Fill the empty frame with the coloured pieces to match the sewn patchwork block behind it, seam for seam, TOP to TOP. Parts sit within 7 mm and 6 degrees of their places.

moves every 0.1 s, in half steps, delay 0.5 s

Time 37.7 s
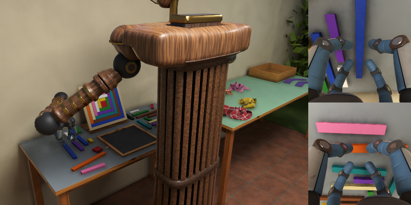C522 R543715702500600500400500505048t500466679i534500678m500534678r466500678e633594717 L364714624500600500487500401052t500537679i535500679m500465679r465500679e383635522

Lm500497501r498500501
hold
hold
L501516499
L501540499
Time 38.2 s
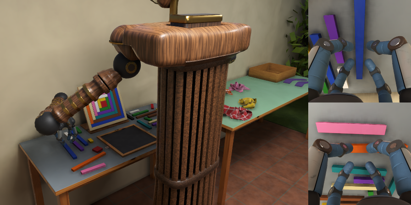C522 R543715702500600500400500505048t500466679i534500678m500534678r466500678e633594717 L364715624500600500486500401046t500534679i532500678m500468678r468500678e384635522

L501550499
L500546497t500499500i499500500m500501500r501500500
L501530499t500495500i495500500m500505500r505500500
L501512499
Lt500495500i495500500m500505500r505500500
L501500499t500498499i496500499m500504499r504500499
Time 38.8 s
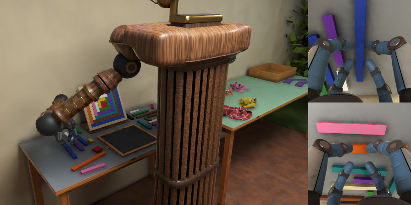C522 R543715702500600500400500505048t500466679i534500678m500534678r466500678e633594717 L364719624500600500486500401048t500534679i533500679m500466679r466500679e384637523

Lt500497498i495500497m500506497r506500497
Lt500497498
Lt500496499i495501498m499506498r505499498
L500492497i496502499m498504499
L500484497
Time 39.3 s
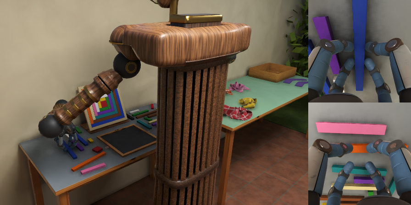C522 R543715702500600500400500505048t500466679i534500678m500534678r466500678e633594717 L364726624500600500486500401038t500529679i529500679m500471679r471500679e386640524

L501470499
L503456497e486480498
L522454506
L548458518
L574472531i496503498r504497498
L590486537
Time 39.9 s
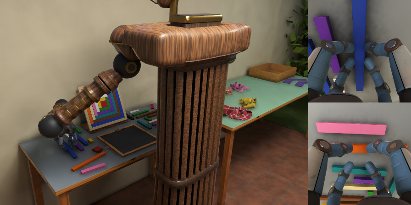C522 R543715702500600500400500505048t500466679i534500678m500534678r466500678e633594717 L364725624500600500486500401035t500528678i527499678m501473678r473501678e386640523

L599498540500498500500
L599500540e510526543
L597502541e508524548
L596502540t500496498i496504498m497505498e511528550
L599502540501498499500e516532554
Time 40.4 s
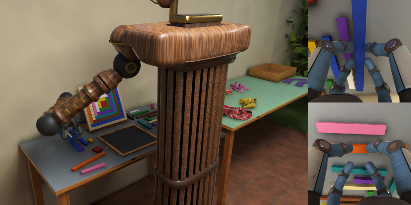C522 R543715702500600500400500505048t500466679i534500678m500534678r466500678e633594717 L373715628500600500486500401035t500528679i527499678m501473678r473501678e385638524

L597502538
L596502540501498499500
L596502540
L596502540500498500500
L599502540
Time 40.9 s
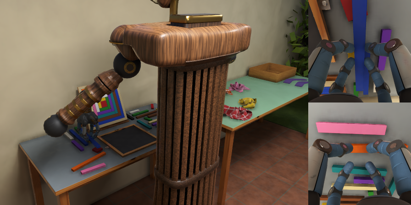C522 R543715702500600500400500505048t500466679i534500678m500534678r466500678e633594717 L399715640500600500487500401035t500528678i527499678m501473678r473501678e388646536

L599502540501498499500
L597500538
L596500537e537520570
L596502537500498500500e540516573
L596502540e545516572
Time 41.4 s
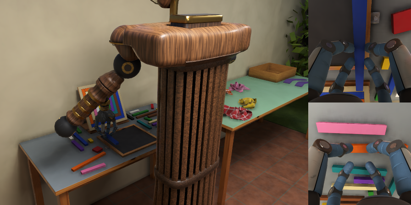C522 R543715702500600500400500505048t500466679i534500678m500534678r466500678e633594717 L426716651500600500489500401035t500527678i527499678m501473678r473501678e394654552

L599502540503498500500e549516571
L596502537e549514568
L593502537i496504499m496505498r504496499e549508568
L577500531
L555500522
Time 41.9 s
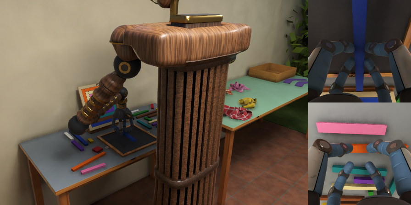C522 R543715702500600500400500505048t500466679i534500678m500534678r466500678e633594717 L452716662500600499491499400035t500527678i527499678m501473678r473501678e405661571

L530498511
hold
hold
hold
hold
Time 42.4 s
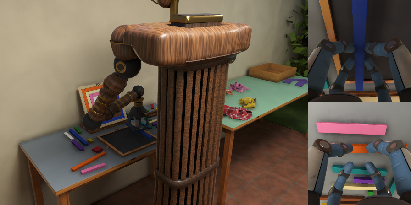C522 R543715702500600500400500505048t500466679i534500678m500534678r466500678e632594717 L478717673500600499492499400035t500527678i527499678m501473678r473500678e418664590

hold
L497506500497498495500
L496514502495498490500
L496518499494498492500
L497520497496500496500
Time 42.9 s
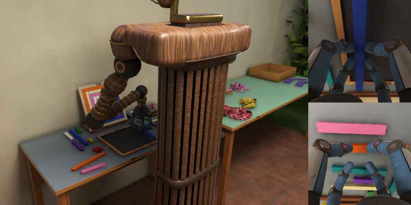C522 R543715702500600500400500505048t500466679i534500678m500534678r466500678e632594717 L482717675500600500492500400035t500527678i527499678m501473678r473500679e420664592

L497514503
L496508504t500497499i497503499m497504499r503497499
L496506502501500501500t500499500i499501500m499501500r501499500
L499508499504500504500t500501500i501500500m500499500r499500500
L500510497507500507500t500501500i501500500r498500500
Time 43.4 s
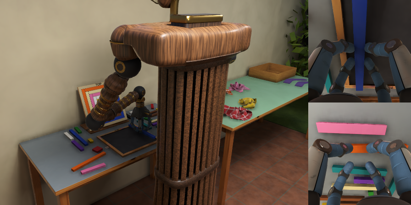C522 R543715702500600500400500505048t500466679i534500678m500534678r466500678e633594717 L481720675505600497493497400035t500527678i527499678m501473678r473500679e420665591

L501510496509500505500t500502500i502500500m499498500r498499500
L501504496506500502500t500502500m499497500r497499500
L501498493503500500500t500503500i503500500m499496500r497499500
L498490493508500491500t500503500r497500500
L497484495516500482500m500499500e486512447
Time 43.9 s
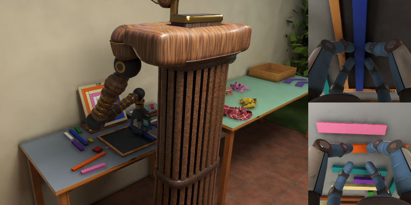C522 R543715702500600500400500505048t500466679i534500678m500534678r466500678e633594717 L481723676504600497493498400036t500528679i528499679m502472679r472501679e421665591

L500484497520500478500i501501500m500499500r498500500e486514437
L506488502520500478500i501501500
L518492513512500487500i501501500
L527498521504500496500
L525500520
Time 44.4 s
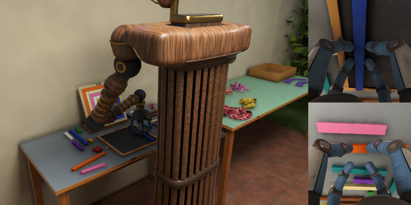C522 R543715702500600500400500505048t500466679i534500678m500534678r466500678e632594717 L481724675504600503493504400044t500532679i531499679m501468679r469500679e420667586

L518500513
L507498504
hold
hold
Lr502498500
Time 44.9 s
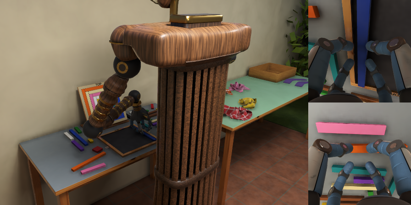C522 R543715702500600500400500505048t500466679i534500678m500534678r466500678e633594717 L484722679519597516494517402046t500533679i533500679m501467679r467500679e420670578

Lr502497500
L497494495500500500500
L494486492497500503500i501500500m500499500
L494472492491500510500
L491460492487500515500r500500499
